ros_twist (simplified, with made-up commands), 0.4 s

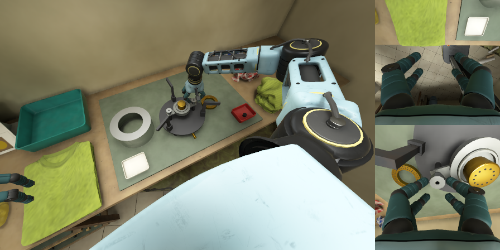R 498 -335 131, 15 -9 -98, 39 92 -2, 32, tips 18 -24 131, 19 24 132, -19 24 131, -19 -23 131. L 346 294 313, 0 -3 -100, -11 -99 3, 62, tips 19 39 131, 19 -39 131, -19 -39 131, -19 39 131. Base. Head -34 59. Camera 109 -38 664, 43 -29 -86, -56 -83 0

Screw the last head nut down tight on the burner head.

right_twist: {linear: {x: -0.001, y: 0.019, z: 0.000}, angular: {x: 0.07, y: -0.01, z: 1.14}}
right_gripper: {position: 0.031}
right_thumb: {thumb_x: 0.000, thumb_y: 0.000, thumb_z: 0.000}
right_index: {index_x: 0.000, index_y: 0.000, index_z: 0.000}
right_middle: {middle_x: 0.000, middle_y: 0.000, middle_z: 0.000}
right_ring: {ring_x: 0.000, ring_y: 0.000, ring_z: 0.000}
left_twist: {linear: {x: 0.000, y: 0.000, z: 0.000}, angular: {x: 0.00, y: 0.00, z: 0.00}}
left_gripper: {position: 0.062}
left_thumb: {thumb_x: 0.000, thumb_y: 0.000, thumb_z: 0.000}
left_index: {index_x: 0.000, index_y: 0.000, index_z: 0.000}
left_middle: {middle_x: 0.000, middle_y: 0.000, middle_z: 0.000}
left_ring: {ring_x: 0.000, ring_y: 0.000, ring_z: 0.000}
cmd_vel: {linear: {x: 0.000, y: 0.000}, angular: {z: 0.000}}
head: {pan: 0.00, tilt: 0.00}
